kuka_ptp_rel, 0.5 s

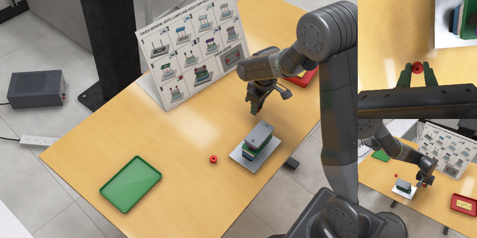R joints 21 45 92 0 43 -22, 483 -233 821, 0 0 -100, -2 100 0, 24. Torso joints 421. Base. Camera 133 565 1863, 40 -45 -80, -75 -66 0

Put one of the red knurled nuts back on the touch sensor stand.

PTP_REL {A1 -1.34, A2 -12.87, A3 1.27, A4 0.40, A5 11.82, A6 -36.62}
GRIP(19.1)
